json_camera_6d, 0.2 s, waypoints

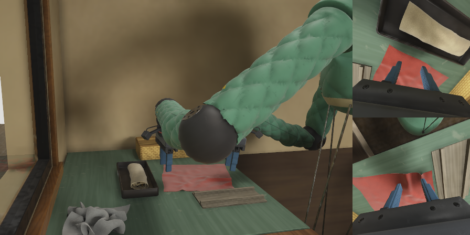R 203 178 1255, -14 98 16, 13 18 -97, 50. L -39 173 1226, -4 95 32, -37 -32 87, 50. Base. Camera 467, 1 -98 -18
{"right": {"position": [0.203, 0.178, 1.255], "rotation": [0.981, 0.115, 0.157, 0.135, 0.181, -0.974], "gripper": 0.050}, "left": {"position": [-0.039, 0.173, 1.226], "rotation": [-0.928, 0.083, -0.362, -0.369, -0.315, 0.874], "gripper": 0.050}, "base": [0.000, 0.000, 0.000]}

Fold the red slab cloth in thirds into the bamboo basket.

{"right": {"position": [0.202, 0.179, 1.261], "rotation": [0.985, 0.112, 0.129, 0.109, 0.171, -0.979], "gripper": 0.054}, "left": {"position": [-0.043, 0.174, 1.238], "rotation": [-0.962, 0.044, -0.269, -0.271, -0.267, 0.925], "gripper": 0.054}, "base": [0.000, 0.000, 0.000]}
